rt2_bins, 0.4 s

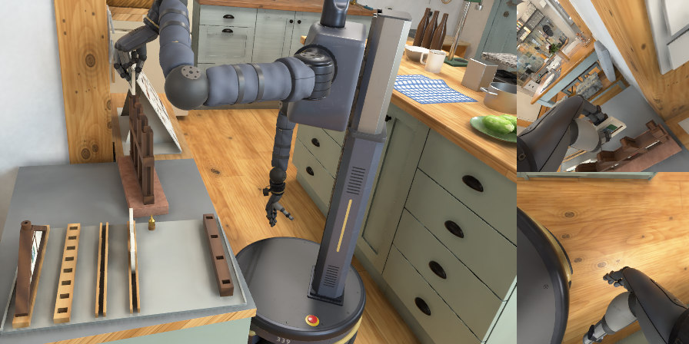R 121 -309 288, -65 17 -74, 69 -29 -67, 96, tips 15 -12 123, 21 106 124, 4 106 125, -13 107 122, -28 104 102. L 538 255 1029, 0 1 -100, -83 -56 0, 3, tips 15 -37 124, 24 -56 125, 6 -55 126, -10 -43 56, -22 -41 51. Base. Camera -10 1325 1413, 14 -87 -48, -97 -22 12

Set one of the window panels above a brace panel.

0 128 128 128 128 128 128 0 128 128 128 128 128 128 128 128 128 128 128 128 128 128 128 137 102 112 128 128 128 255 128 128 128 128 128 128 128 128 128 128 128 128 128 128 128 128 128 128
